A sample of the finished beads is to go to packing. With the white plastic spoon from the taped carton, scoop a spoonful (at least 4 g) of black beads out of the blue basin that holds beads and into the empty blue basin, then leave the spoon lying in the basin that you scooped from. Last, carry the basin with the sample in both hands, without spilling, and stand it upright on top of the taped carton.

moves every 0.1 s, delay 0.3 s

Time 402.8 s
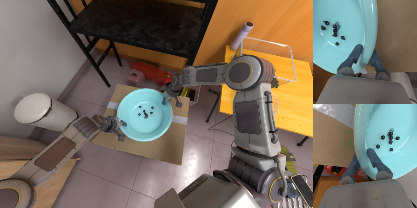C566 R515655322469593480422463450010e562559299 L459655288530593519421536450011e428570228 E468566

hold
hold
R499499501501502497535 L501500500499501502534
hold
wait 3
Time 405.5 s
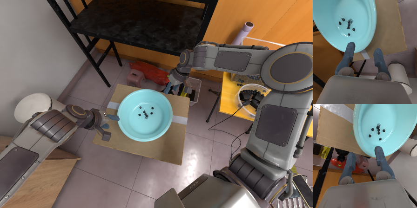C566 R520624325471594482420465451045e569542289 L454624285529594518420534451045e428552218 E468566

hold
hold
hold
hold
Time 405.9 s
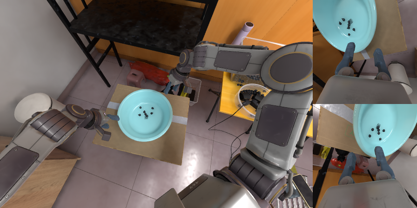C566 R520624325471594482420465451045e569542289 L454624285529594518420534451045e428552218 E468566

hold
hold
hold
hold
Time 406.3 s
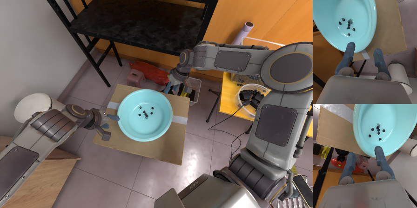C566 R520624325471594482420465451045e569542289 L454624285529594518420534451045e428552218 E468566

done
